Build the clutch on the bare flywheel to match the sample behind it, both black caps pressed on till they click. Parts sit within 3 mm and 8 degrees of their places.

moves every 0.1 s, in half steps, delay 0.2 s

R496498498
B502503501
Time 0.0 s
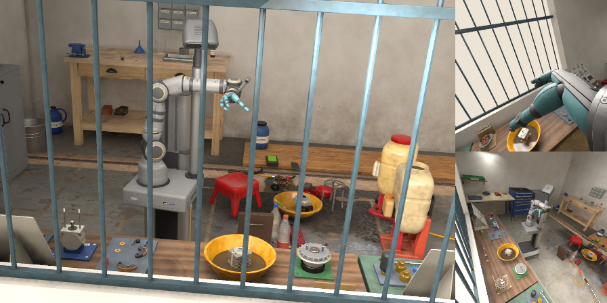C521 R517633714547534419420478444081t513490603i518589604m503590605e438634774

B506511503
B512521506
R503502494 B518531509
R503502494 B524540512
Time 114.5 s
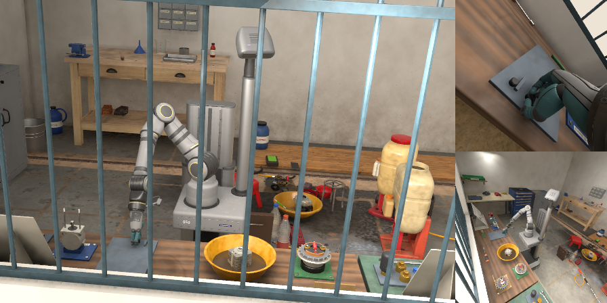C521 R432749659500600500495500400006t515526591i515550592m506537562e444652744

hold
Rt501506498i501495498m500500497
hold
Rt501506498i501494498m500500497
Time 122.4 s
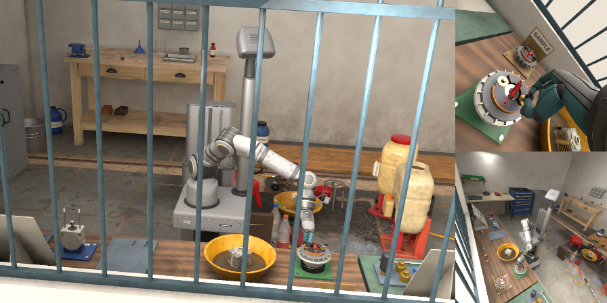C521 R581727631500600500492500400004t515526590i515549592m506537553e511657686

R497508500
R499508501t501506498i501493496m500501499
hold
hold
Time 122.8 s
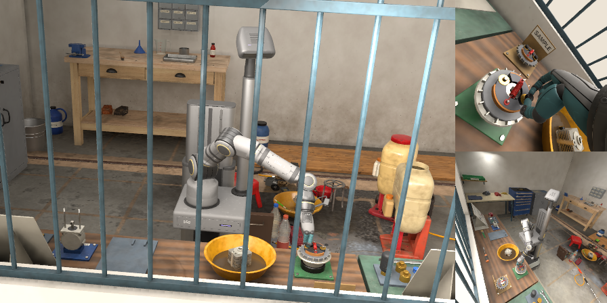C521 R581729631500600500492500400004t515526590i515549592m506537553e511657686

hold
R497498500
hold
Rt500503499i501497498
Rt499500500i500499500
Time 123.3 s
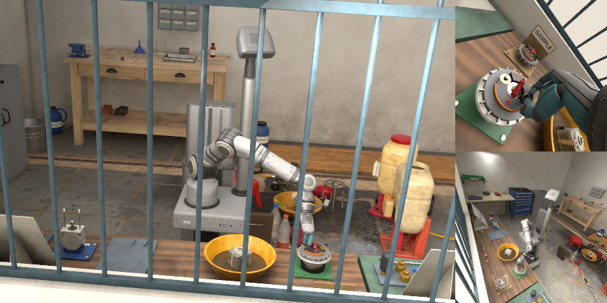C521 R581729631500600500492500400005t515526590i515549592m506538552e511657686

Rt500499500i500501500
Rt500498500i500502500
Rt500498500
Ri500501500
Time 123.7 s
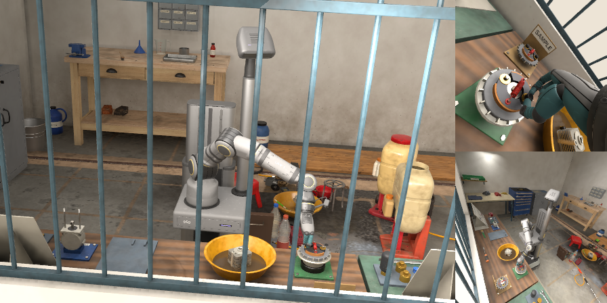C521 R581729631500600500492500400006t515525591i515550592m506538552e511657686

R499496499
R499492499t500501500i500502500m500499504
R499488499t500502500m500498506
R497486500i499502500m500499507
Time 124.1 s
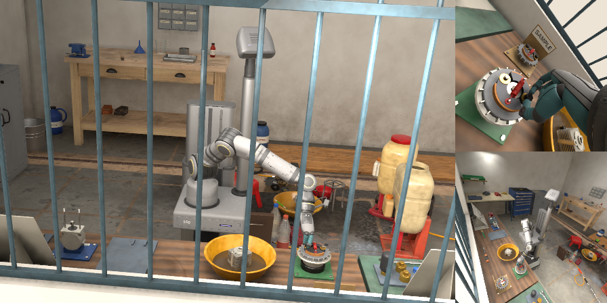C521 R581729631500600500492500400009t515523591i515551592m506538552e511657686

R499488501m500500505
R499490501m500500504
R499494501
Rt499500500
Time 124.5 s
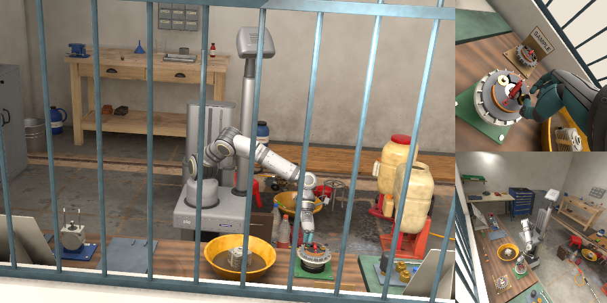C521 R581727631500600500492500400007t515525591i515554592m506536560e511656686

hold
hold
Rt500504500i501494500
hold
Ri501494500
